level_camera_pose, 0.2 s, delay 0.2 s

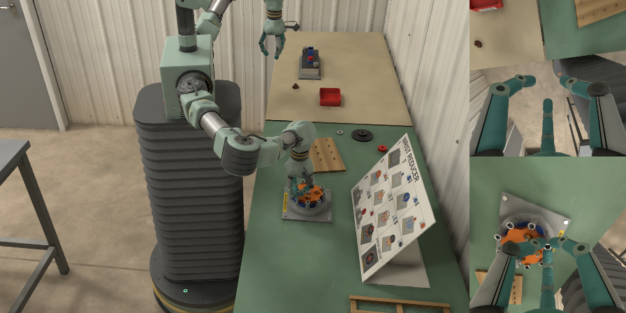R 176 1007 1174, 0 100 0, -96 0 29, 8, tips 0 -12 146, 10 6 146, -11 6 146. L 137 769 1786, 0 100 0, 25 0 -97, 45, tips 0 31 147, 27 -15 147, -27 -15 147. Base. Camera 1965, -2 59 81, 100 4 0
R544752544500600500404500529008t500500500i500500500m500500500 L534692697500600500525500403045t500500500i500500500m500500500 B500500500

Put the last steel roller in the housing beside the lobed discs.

R544754543498600499404498529000t500509495i488493493m513493493 Lm500501500
